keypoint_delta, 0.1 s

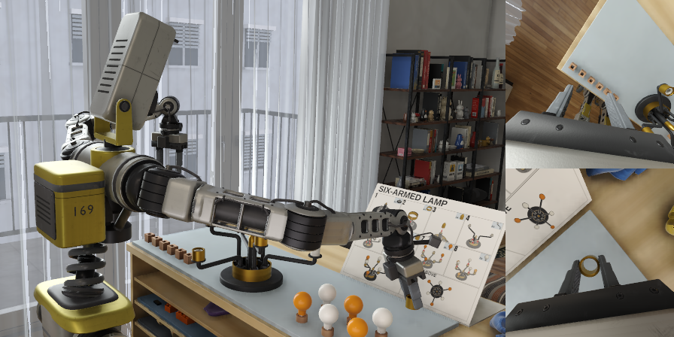R 403 545 1249, 34 94 7, 21 0 -98, 33. L -264 345 1781, 0 100 0, 90 0 -44, 60. Base. Camera 613, 1 18 98, 100 -3 0

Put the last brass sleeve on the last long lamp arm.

R463478529506500469493500533 L500500500 B500500500
